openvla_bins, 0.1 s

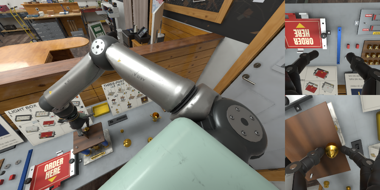R -354 211 600, 0 66 75, -15 -74 66, 30, tips 0 -25 145, 23 96 135, 0 23 147, -23 99 132. L -676 375 367, 0 66 75, -94 26 -23, 55, tips 0 37 144, 23 -102 129, 0 -36 147, -23 -103 129. Base. Camera 787, 0 -66 -75

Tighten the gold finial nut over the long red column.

128 128 128 128 128 128 62 128 128 128 128 129 127 128 128 128 128 128 128 128 128 128 128 128 128 113 128 128 128 128 128 128 128 128 128 128 128 128 128 128 128
